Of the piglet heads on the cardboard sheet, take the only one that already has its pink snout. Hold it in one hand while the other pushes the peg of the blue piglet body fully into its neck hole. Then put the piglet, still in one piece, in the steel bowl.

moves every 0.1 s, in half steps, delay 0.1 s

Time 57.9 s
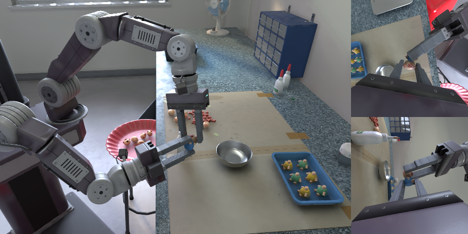C532 R510611389588487546481402510031e403576365 L511614396511597478408518534038e443540431

R502494518
hold
hold
R500492514
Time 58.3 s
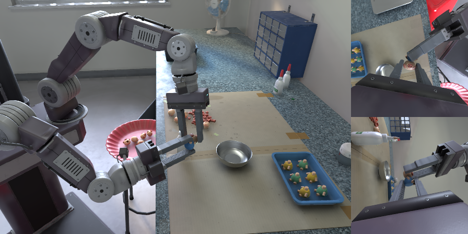C532 R510611390588487545481402510031e404576366 L511614397511597478408518534038e443540431

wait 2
R500492516
R502492518
R501492520
R501490520
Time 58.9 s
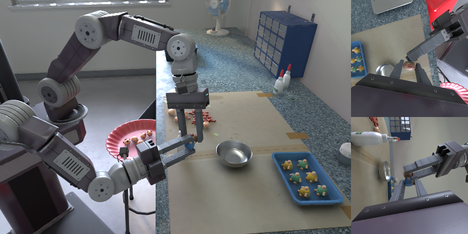C532 R510611390588488545481402510031e404576367 L511614397511597478408518534038e443540431

hold
hold
hold
R498492512
R497494510
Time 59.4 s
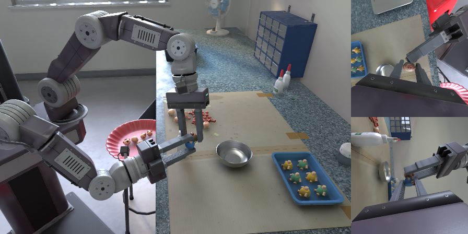C532 R511611391589488545481402510031e404576367 L511613397511597478408518534038e443540431

R497494506
R496494503
R496496501
R496496499
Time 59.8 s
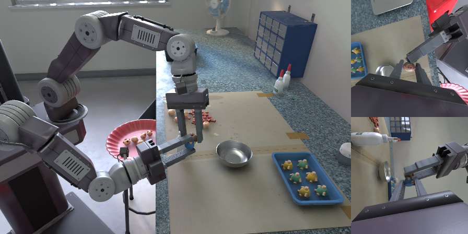C532 R510611390588488546481402510031e404576366 L511614396511597478408518534038e443540431

R496498498
R494498497
R494498497
hold
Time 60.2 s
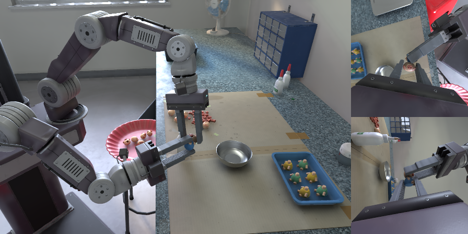C532 R510612390588487546481402510031e404577366 L510614395510597477408518535038e443540431

hold
R498498498
hold
hold
hold
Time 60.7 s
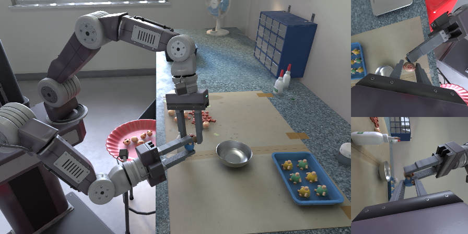C532 R510612389588487546480402510031e404577365 L510614395510597477408518534038e443540431

hold
R493498491
R490498485
R490498481
R492500483
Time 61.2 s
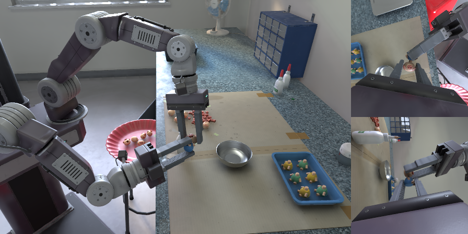C532 R509612387588487546480402510031e403577364 L510614395510597477408518534038e443540431

R494500487
hold
hold
hold
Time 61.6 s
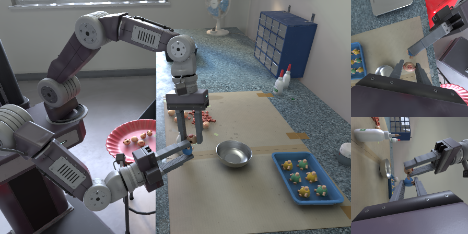C532 R509612385588487546480402510031e403577363 L510614395510597477408518534038e443540431

R499498506
R501498510498500502500
R500498512
R501496510498502500500
R501496510
